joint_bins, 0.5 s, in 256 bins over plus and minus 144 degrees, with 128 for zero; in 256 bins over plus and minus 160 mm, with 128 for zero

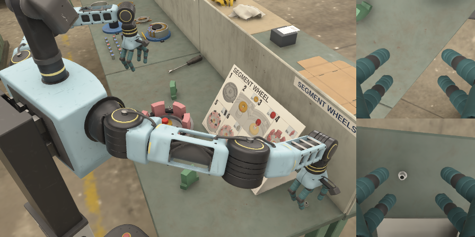R joints 80 69 -106 61 -84 68 14, 455 -570 72, -4 -6 -100, -93 38 2, 58, tips 19 -38 131, 19 36 131, -19 33 131, -19 -33 131. L joints 102 54 -98 100 98 -90 51, 487 241 259, 0 -1 -100, -100 -10 1, 58, tips 19 37 131, 19 -37 131, -19 -37 131, -19 37 131. Torso joints 773. Base. Camera -199 -697 919, 53 55 -65, 68 -73 -7

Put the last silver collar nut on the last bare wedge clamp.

129 129 127 133 120 121 108 128 128 128 128 128 131 128 128 133 128 128 124 128 126 128 128 124 127 129 127 132 128 128 128 128 128 128 128 128 128 128 128 128 128 128 128 128
